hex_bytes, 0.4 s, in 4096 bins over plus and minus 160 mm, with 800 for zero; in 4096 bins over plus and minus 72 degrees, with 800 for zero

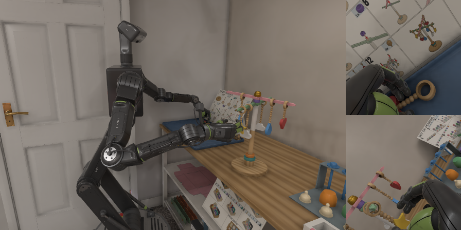R 244 283 911, 46 0 89, 89 7 -46, 30, tips 15 24 125, 24 69 126, 6 69 125, -10 40 66, -22 39 59. L 272 559 1815, 1 100 1, -92 1 -38, 22, tips 15 -28 125, 24 -65 125, 6 -65 125, -10 -40 66, -22 -39 60. Base. Camera 1383, 0 27 96, 100 0 0

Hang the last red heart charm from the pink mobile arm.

800800800800800800AEC80080080080080080080080080080080080080080080080081A82D800800800CC97FF7D67FF8058197FF80081F802800800800800800800800800800
